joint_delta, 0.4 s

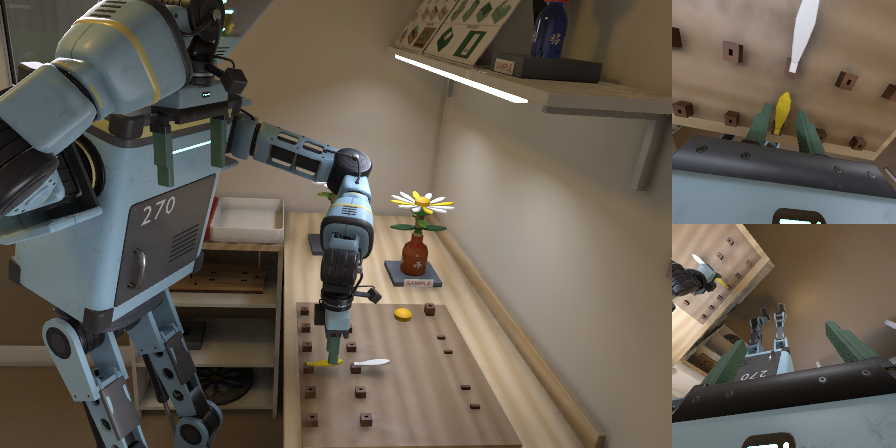R joints 128 46 -65 118 127 -116 85, 302 -206 519, 0 0 -100, 0 -100 0, 110. L joints 92 23 -108 95 75 -70 104, 431 90 59, -1 1 -100, 47 -88 -1, 34. Torso joints 485. Base. Camera 760 -807 733, -33 87 -36, 92 38 7

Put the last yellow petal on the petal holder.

L472491493472479519497500 B500500500
